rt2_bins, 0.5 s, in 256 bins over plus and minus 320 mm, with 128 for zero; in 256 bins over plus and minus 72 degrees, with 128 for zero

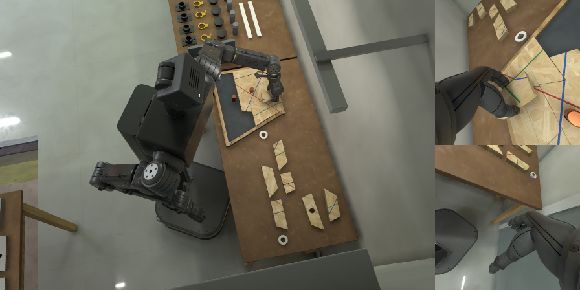R 129 -196 92, -32 0 -95, 95 0 -32, 81, tips 13 -10 103, 18 89 104, 3 90 105, -11 90 102, -24 88 86. L 294 488 73, -18 21 -96, -67 69 28, 43, tips 12 -11 105, 20 -67 105, 5 -67 105, -8 -35 47, -18 -35 43. Base. Camera 373 -447 1645, -15 35 -93, 95 32 -3

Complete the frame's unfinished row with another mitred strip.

0 128 128 128 128 128 128 0 128 128 128 128 128 128 128 128 128 128 128 128 128 128 128 115 102 128 131 130 50 165 128 128 128 128 128 128 128 128 128 128 128 128 128 128 128 128 128 128
